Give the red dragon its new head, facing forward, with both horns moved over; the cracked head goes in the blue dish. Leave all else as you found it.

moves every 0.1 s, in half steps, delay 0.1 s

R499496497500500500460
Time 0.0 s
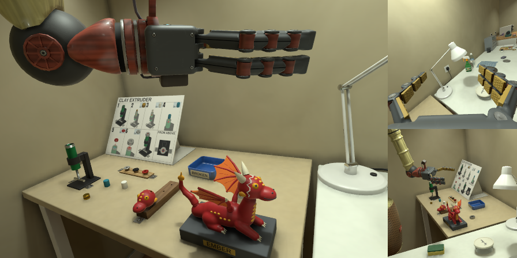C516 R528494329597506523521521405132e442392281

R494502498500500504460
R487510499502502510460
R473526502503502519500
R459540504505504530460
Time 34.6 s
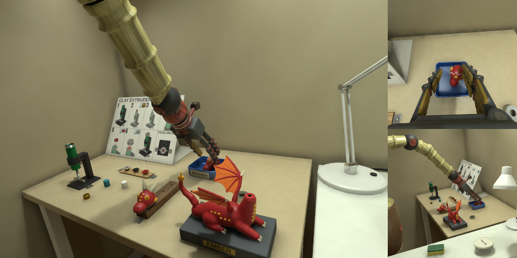C516 R502571428535579549583497444057e452443325

R451444431499496502500
R439456418
R434470409499496502500
R432478410497496501500
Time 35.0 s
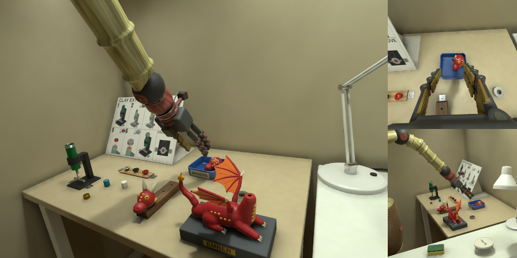C516 R492561415534580550584498446062e446432313

R430486409497494503500
R430490409
R431496408498496504500
R431498408499496502500
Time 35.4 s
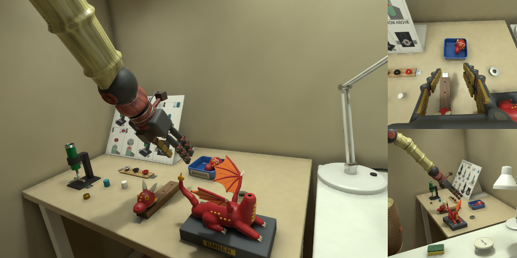C516 R478559398532580550586498449062e437427297

R429502407499494502500
R428506409
R431514412497496503500
R434522420497496503500e484480476
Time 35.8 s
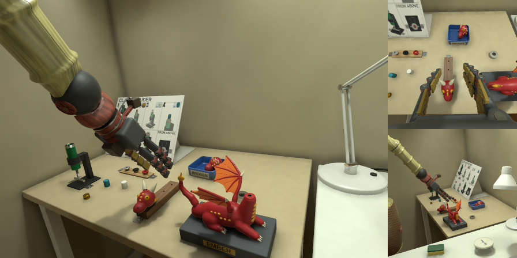C516 R464560380529580552588499452062e430426279

R446540432497496503500e492486503
R461538459499496502500e497498518
R481536483e503508529
R494528498e506512531
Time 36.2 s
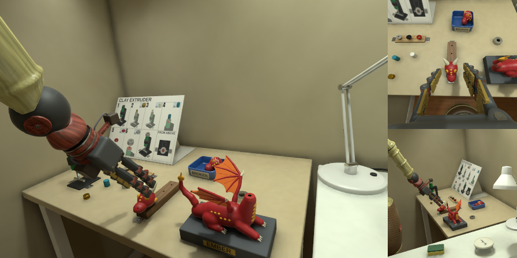C516 R454567369527581551589499454062e427424276

R501514503e506510522
Re504504510
hold
hold
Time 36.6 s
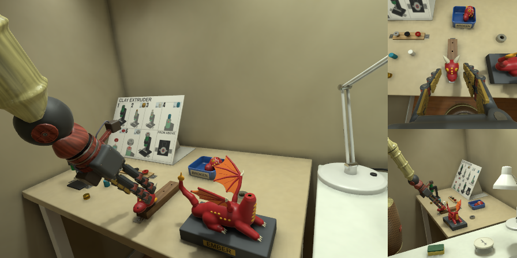C516 R454570370527582551589499454062e427425279

hold
R502508505499502502500e506508522
R505520513e508514538
R508534521e510524552
